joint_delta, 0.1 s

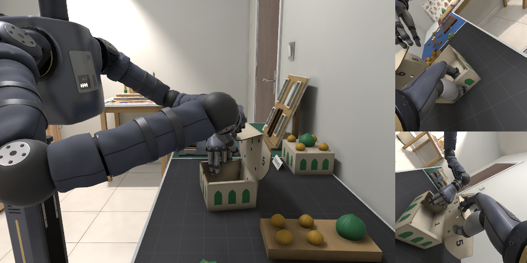R joints 43 44 -41 95 115 -58 -85, 537 -104 175, 33 52 -79, -22 86 47, 43, tips 15 19 125, 23 76 125, 6 78 126, -10 40 66, -21 39 60. L joints 48 33 -61 97 78 -62 -39, 485 37 41, 5 -4 -100, -5 100 -4, 3, tips 17 -39 123, 23 -59 124, 7 -56 122, -10 -44 55, -22 -41 51. Torso joints 677. Base. Camera 532 -797 378, -12 96 -24, 99 11 -2

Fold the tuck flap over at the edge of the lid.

R451544528549540527556499t501501500i500497500m500496499r500500500l500500500 L491496495481504502487497t503467481i498514494m498512494r500500501l501500499 T499
